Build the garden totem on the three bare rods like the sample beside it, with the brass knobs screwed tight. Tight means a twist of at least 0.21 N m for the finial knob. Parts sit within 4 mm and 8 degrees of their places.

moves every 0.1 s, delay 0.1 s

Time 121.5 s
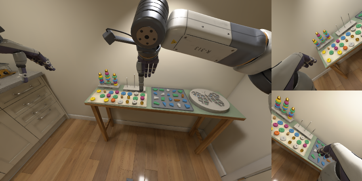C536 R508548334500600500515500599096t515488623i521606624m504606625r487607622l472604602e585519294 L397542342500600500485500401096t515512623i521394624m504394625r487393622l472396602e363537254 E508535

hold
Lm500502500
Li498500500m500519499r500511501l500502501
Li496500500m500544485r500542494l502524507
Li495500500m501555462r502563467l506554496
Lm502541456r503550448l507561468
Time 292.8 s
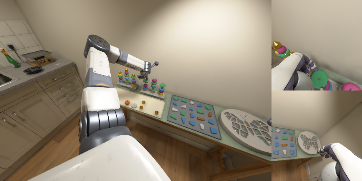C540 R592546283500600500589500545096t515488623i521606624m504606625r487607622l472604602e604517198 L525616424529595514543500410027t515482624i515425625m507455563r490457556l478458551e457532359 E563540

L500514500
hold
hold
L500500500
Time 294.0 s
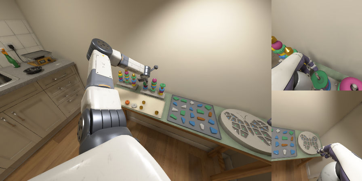C540 R592546283500600500589500545096t515488623i521606624m504606625r487607622l472604602e604517198 L525622424529595514543500410032t515485624i515422625m507456563r490457556l478458551e459535361 E563540

Lt500502500m500502507r500502506l500501503
Lm500500506r500501504l501501506
L496500498m500500505l501501504e497499499
L489500495r500500502l501501504e487499496
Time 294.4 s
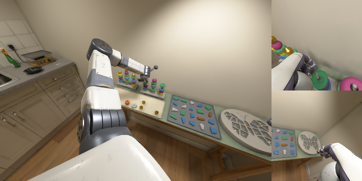C540 R592546283500600500589500545096t515488623i521606624m504606625r487607622l472604602e603517198 L525622424529595514543500410036t515489624i515418625m507457571r490460562l478460557e459535361 E563540

L478501491m500500502r500500502l500500502e480496493
L466503487r500500502e479486489
L457505486r500500502l500500501e483474486
L449507486500499500500r500500502e488469484
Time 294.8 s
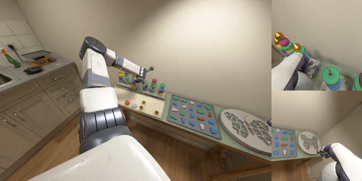C540 R592546283500600500589500545096t515488623i521606624m504606625r487607622l472604602e604517197 L515623420529595514543500410036t515489624i515418625m507457574r490460564l478461559e453533358 E563540

L444509487500498500500m500500501e489471484
L441511488500497500500e489476485
L441511488
L441511488499498501500
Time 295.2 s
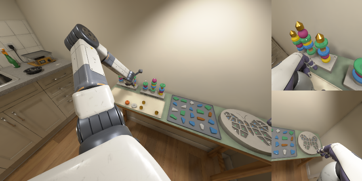C540 R592547283500600500589500545096t515488623i521606624m504606625r487607622l472604602e603517198 L493627416530594515546500411036t515489624i515418625m507457574r490460566l479461560e447522352 E563540

L442510488499498501500e473498483
L442510488500498500500e464505480
L442511487500498500500e460510478
L441511487500498501500e461511476
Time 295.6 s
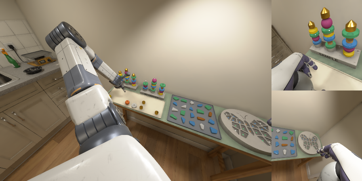C540 R592546283500600500589500545096t515488623i521606624m504606625r487607622l472604602e603517198 L470630411529594516548500412036t515489624i515418625m507457574r490460566l479461560e437519345 E563540

L443511488500498501500e461513473
L444511488500498500500e464514472
L450510489500498500500e471511475
L461507492e479509481
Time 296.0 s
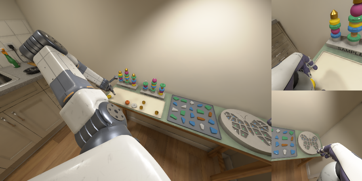C540 R592546283500600500589500545096t515488623i521606624m504606625r487607622l472604602e604517197 L447635407529594516550500413036t515489624i515418625m507457574r490460566l479461560e421524335 E563540

L475505495e486507487
L488503498e493504493
L497501499e498501498
hold
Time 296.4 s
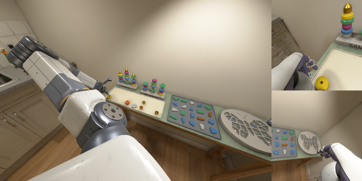C540 R592546283500600500589500545096t515488623i521606624m504606625r487607622l472604602e604517198 L438637405529594517550500414036t515489624i515418625m507457574r490460566l479461560e415528329 E563540

hold
L501505500
L501511500
L500519501
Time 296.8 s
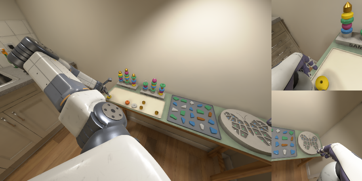C540 R592547283500600500589500545096t515488623i521606624m504606625r487607622l472604602e604517198 L439638405528594517550500414036t515489624i515418625m507457574r490460566l479461560e415528329 E563540

L500523500499499500500
L500521500
L500515500
L500507500
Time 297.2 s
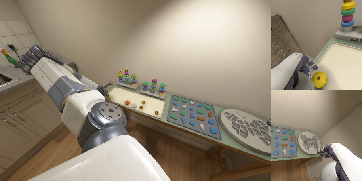C540 R592547283500600500589500545096t515488623i521606624m504606625r487607622l472604602e604517197 L439646405528595516551499414036t515489624i515418625m507457574r490460566l479461560e414535332 E563540

L500502500
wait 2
Lt500495500i500505500
hold
Li500505500
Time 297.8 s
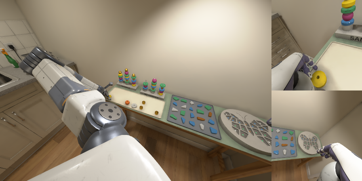C540 R592547283500600500589500545096t515488623i521606624m504606625r487607622l472604602e604517198 L438647405528595516551499414035t515488624i515419625m507457574r490460566l479461560e414536332 E563540

Lt500496500i500505500
Lt500496500i500505500
Lt500496500i500505500
Lt500496500i500505500
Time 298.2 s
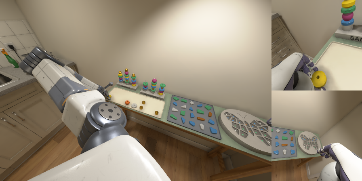C540 R592547283500600500589500545096t515488623i521606624m504606625r487607622l472604602e604517198 L439647405528595516551499414026t515482624i515426625m507457574r490460566l479461560e414536332 E563540

Lt500496500i500505500
Lt500498500i500502500
Lt501494499i501506499m500500498r500500499l500500498
Lt501489498i501510498m500500497r500500497l501500497
Lt501489498i501511498m500500497
L500499500t500487497i501513497m500500497r500500497l501499497
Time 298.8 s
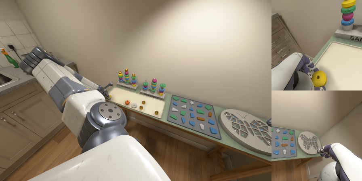C540 R592547283500600500589500545096t515488623i521606624m504606625r487607622l472604602e604517198 L439647405528595516551499414022t515479624i515429626m507457572r490460564l479461558e414536332 E563540

L501492500m500500497r500500497
L503484501m500500497l500500498
L515477504t501488498m500500497r500500497l500500498
L529473507501501500500
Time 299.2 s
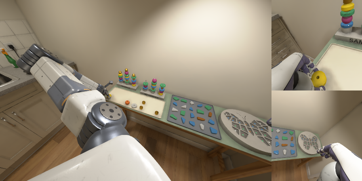C540 R592547283500600500589500545096t515488623i521606624m504606625r487607622l472604602e604517197 L440643405528595516551499414021t515479624i515429625m507457568r490460561l479460555e415534332 E563540

L543474510500502500500m500500497r500499497l500499498
L550475512500502500500
L553477513m500500497l500499498
L553477513500501500500m500499498r500499499
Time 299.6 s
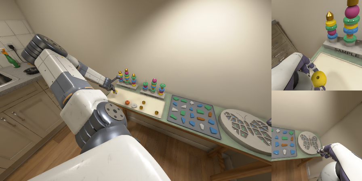C540 R592547283500600500589500545096t515488623i521606624m504606625r487607622l472604602e603517198 L457633409528595516549500413021t515479624i515429625m507457565r490459558l479459553e420527335 E563540

L554477513500502500500
L553476513
L552477513500502500500m500499499r499499499l500499499
L553476513
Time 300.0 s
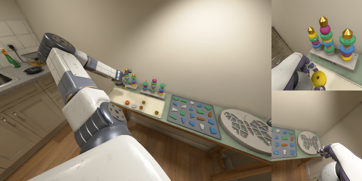C540 R592547283500600500589500545096t515488623i521606624m504606625r487607622l472604602e604517198 L478623414528595515548500412022t515479624i515429625m507456563r490458557l478459551e426527341 E563540

L553477513500502500500
L553477513
L553477513500502499500
L553478513
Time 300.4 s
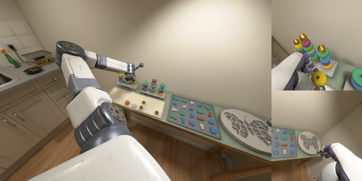C540 R592547283500600500589500545096t515488623i521606624m504606625r487607622l472604602e604517198 L499614419528595514546500411022t515479624i515429625m507455563r490458556l478458551e431534348 E563540

L553482513501502500500
L551488512
L540495510
L527499507500501499500
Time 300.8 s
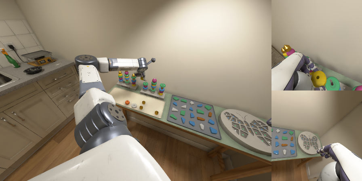C540 R592547283500600500589500545096t515488623i521606624m504606625r487607622l472604602e604517197 L520608423529595514544500410022t515479624i515429625m507455563r490458556l478458551e441550356 E563540

L513500503
hold
L500499500
L500500500
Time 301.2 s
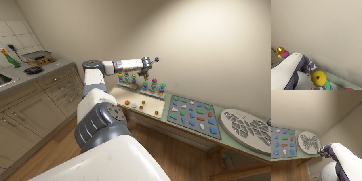C540 R592547283500600500589500545096t515488623i521606624m504606625r487607622l472604602e604517198 L525608425530595514543499410022t515479624i515429625m507455563r490458556l478458551e446557359 E563540

hold
hold
L500503499
L500506498
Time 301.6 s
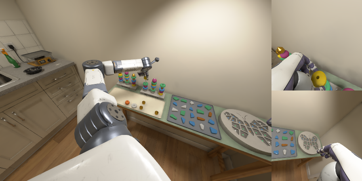C540 R592547283500600500589500545096t515488623i521606624m504606625r487607622l472604602e604517197 L525608425530595514543500410022t515479624i515429625m507455563r490458556l478458551e446557359 E563540

L500510499
L501512500
L500515500
L500517500
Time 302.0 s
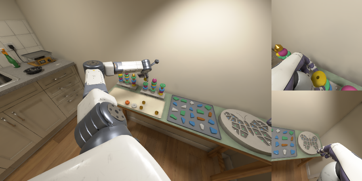C540 R592547283500600500589500545096t515488623i521606624m504606625r487607622l472604602e604517198 L525612424530595514543500410022t515479624i515429625m507455563r490458556l478458551e447558359 E563540

L500517500
L500515499
L500509499
L500503500
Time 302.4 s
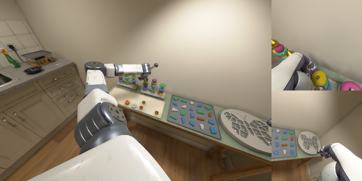C540 R592547283500600500589500545096t515488623i521606624m504606625r487607622l472604602e604517197 L525619424530595514543499410022t515479624i515429625m507455563r490458556l478458551e447559359 E563540

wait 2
Lt501494499i501506499
Lt500499500i500501500
Lt500502500i500498500
Lt500504500i500496500
Lt500507500i500492500m500501503r500501502l500501501
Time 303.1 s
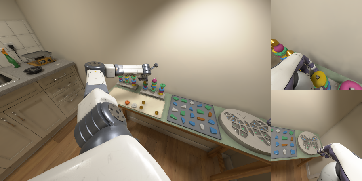C540 R592547283500600500589500545096t515488623i521606624m504606625r487607622l472604602e604517197 L525619424530595514543500410025t515481624i515427626m507455563r490458556l478458551e447559359 E563540

Lm500501506r501503503l501503503
Lt500502500i500496500r500501506l501502506
Lm500500506r500500504l501501503
L498500497m500500505r500500503l500500502
